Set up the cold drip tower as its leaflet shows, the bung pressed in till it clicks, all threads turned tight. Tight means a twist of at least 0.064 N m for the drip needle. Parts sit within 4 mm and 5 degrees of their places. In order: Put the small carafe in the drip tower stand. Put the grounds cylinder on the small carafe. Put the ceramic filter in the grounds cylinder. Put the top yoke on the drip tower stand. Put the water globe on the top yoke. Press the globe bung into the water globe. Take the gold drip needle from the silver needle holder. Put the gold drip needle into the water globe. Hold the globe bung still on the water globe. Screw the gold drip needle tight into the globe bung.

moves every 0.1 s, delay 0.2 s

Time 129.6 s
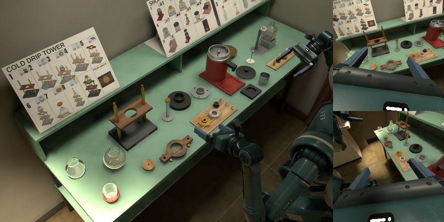C547 R634728532419546464456492589110e721763565 L537725441446531578583535543110e583775368

hold
R500498500 L500498500
R500493500e500493500 L500493500e500492500
R500486500e501485500 L500485500e501485500
R500479500e500479500 L500479500e500479500
R500475500e498476501 L500475500e498475500
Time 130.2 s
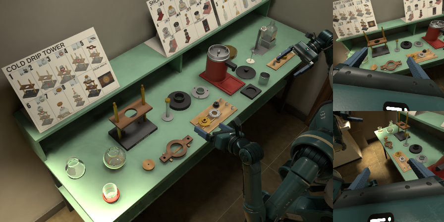C547 R634725532419546464456492589110e721762565 L537722441446532578583535543110e582773368

R500474500e498475501 L500474500e497474499
R500477500e499478501 L500477500e499477500
R500479500e500479500 L500479500e500479500
R500480500e501480500 L500480500e501481500
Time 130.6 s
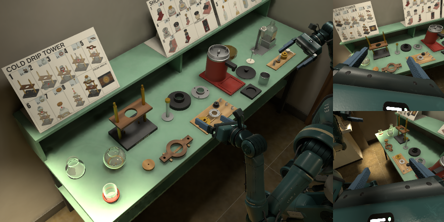C547 R634714532419546464456492589110e720751565 L537711441446531578583536543110e582762368

R500480500e501480500 L500480500e501480500
R500479500e500479500 L500480500e500480500
R500480500e500480500 L500480500e500480500
R500481500e501481500 L500481500e500481500
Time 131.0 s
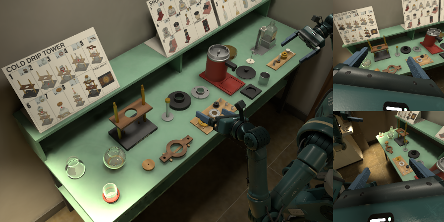C547 R634705532419546464456492589110e720742565 L537702441446531578583535543110e582753368

R500485500e502484499 L500485500e502485501
R500491500e503490498 L500491500e504491502
hold
L500500500
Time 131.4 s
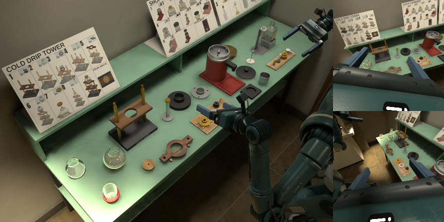C547 R634698532419546464456492589110e721734565 L537695441446531578583535543110e582745368

R500500500
hold
hold
B501501500
B503504500
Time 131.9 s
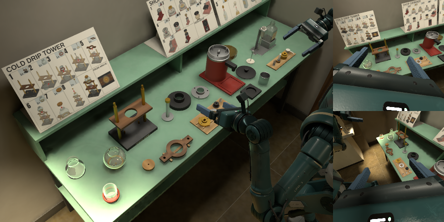C547 R634698532419546464456492589110e721733565 L537695441446531578583535543110e583745368

B507508500
B511513500
B515517500
B519521501
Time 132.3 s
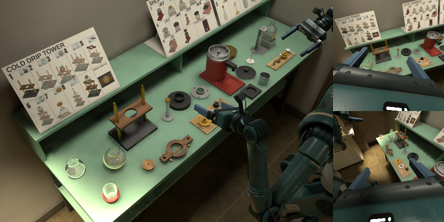C547 R631697532419546464456492589110e719733565 L534694441446531578583536543110e580744368

B522524501
B524527500
B526530500
B528533501
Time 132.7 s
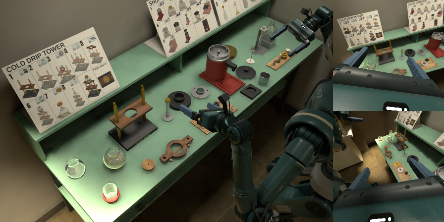C547 R618697531419546464456492589110e707733564 L521695440446531578583536543110e569744368

B530534501
B532536500
B533537500
B533537501
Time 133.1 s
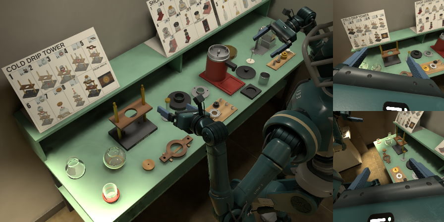C547 R599697530419546464456492589110e688733563 L502694439446531578583535544110e550744366

B532537501
B532537501
B531535500
B529533500
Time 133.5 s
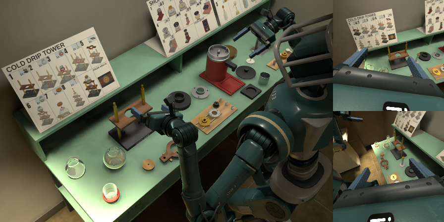C547 R576697529419546464456492589110e666733562 L480694438445531578583536544110e528744365

B527531501
B525529501
B523526500
B520522500
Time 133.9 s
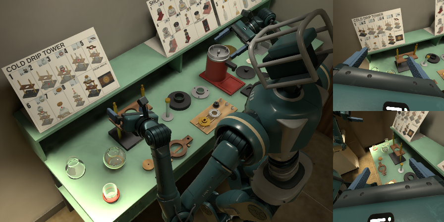C547 R557697528419546464455492589110e646733561 L460694436445531578583535544110e508744364

B517519500
B513515501
B509511501
B505506500
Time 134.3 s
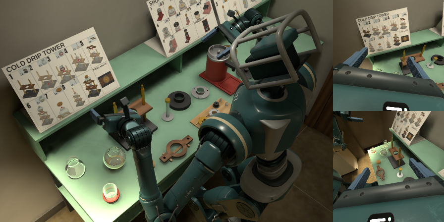C547 R544698527419546464455492589110e632733561 L448695436445532578583535544110e495744363

hold
hold
hold
hold
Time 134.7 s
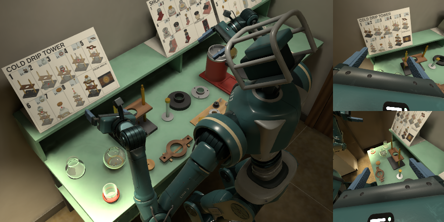C547 R541697527419546464455492589110e628733560 L445695435445531578583535544110e491744363

hold
L499501500
L495503501501501499500
L488507501502503498500
L480513502503504497500
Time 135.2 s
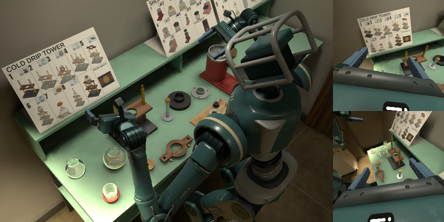C547 R541697527419546464455492589110e628733560 L445695435445531578583535544110e491745363

L473520502505505495500
L467527502507505494500
L461536502508504494500e509516507
L458547501509502494500e512517506
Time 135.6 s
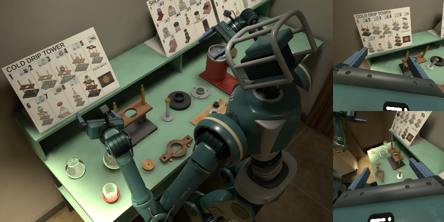C547 R541697527419546464455492589110e628733560 L435702436453530583587527540110e492748365

L457558499509500494500e513518508
L458568498508498494500e513519510
L463575497506495494500e513518511
L470581496504493494500e514517510
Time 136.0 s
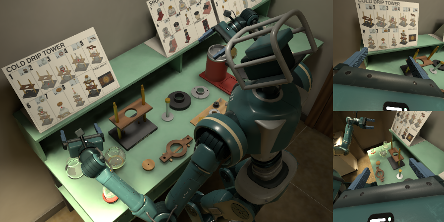C547 R541697527419546464455492589110e628733560 L416725436458522588590514540110e497755368

L477583495502493494500e513516510
L484581495500493494500e512514509
L492572495499493495500e511511507
L497560495498494496500e510508506
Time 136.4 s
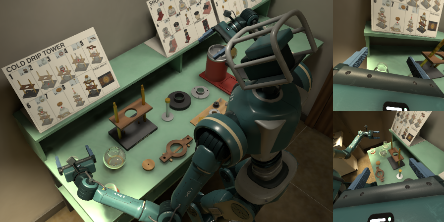C547 R541697527419546464455492589110e628733560 L404760435452522585587503549110e502763373

L500545496497495497500e507506504
L501527498498497498500e505503502
L501512498
L500503499
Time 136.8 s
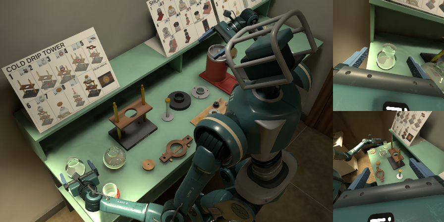C547 R541697527419546464455492589110e628733560 L403784433447527580583500555110e506767376

hold
hold
hold
hold
L500500500500500500470
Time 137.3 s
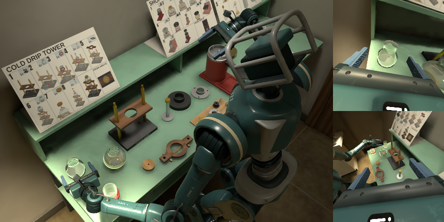C547 R541697527419546464455492589110e628733560 L403786433446527580583500556110e506767376

hold
hold
hold
hold
hold
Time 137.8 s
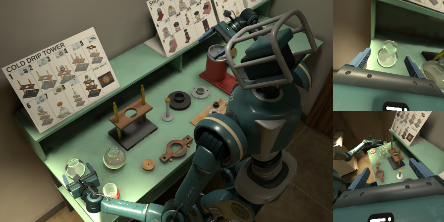C547 R541697527419546464455492589110e628733560 L403786433446527580583500556091e506767376

hold
hold
L500502506499500500488
L498504512
L494505515
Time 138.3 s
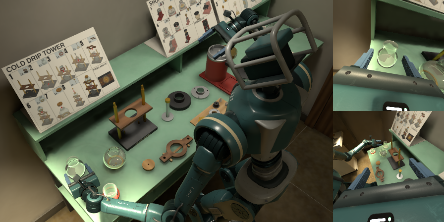C547 R541697527419546464455492589110e628733560 L403786433446527580583500556080e506767376

L490506517
L488506517
L488506517
L490505514
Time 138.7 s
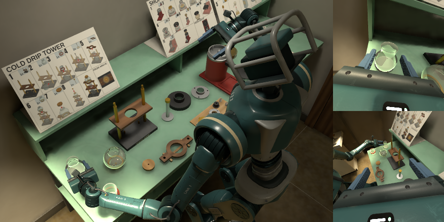C547 R541697527419546464455492589110e628733560 L399788440446528580583500556068e503767380

L493504511
L495502507
L496501504500499500500
L498501502
